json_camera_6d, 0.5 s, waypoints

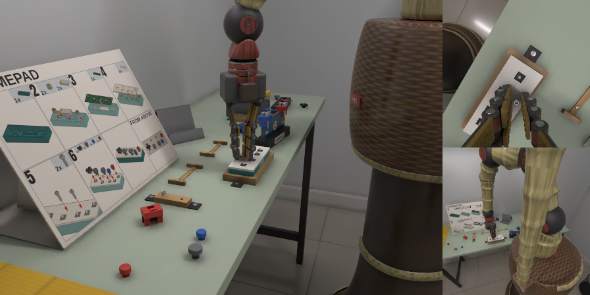R 47 7 921, 1 94 35, -96 10 -24, 13. Base. Camera 382, 0 -94 -35
{"arm": {"position": [0.047, 0.007, 0.921], "rotation": [0.263, 0.334, -0.905, -0.965, 0.098, -0.244], "gripper": 0.013}, "base": [0.000, 0.000, 0.000]}

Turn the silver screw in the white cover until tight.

{"arm": {"position": [0.048, 0.010, 0.922], "rotation": [0.260, 0.334, -0.906, -0.966, 0.096, -0.241], "gripper": 0.008}, "base": [0.000, -0.001, 0.000]}
